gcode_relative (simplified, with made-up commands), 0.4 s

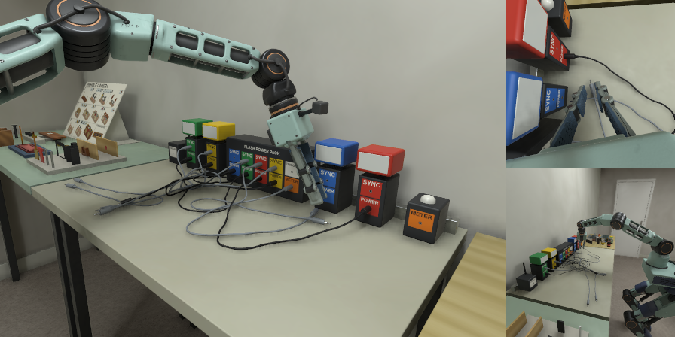R 703 -215 71, 12 -40 -91, -96 -29 0, 22. Base. Camera 115 -565 312, 71 65 -27, 68 -74 2

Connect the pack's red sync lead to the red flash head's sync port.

G91 G1 X-0.8 Y-0.6 Z-3.8
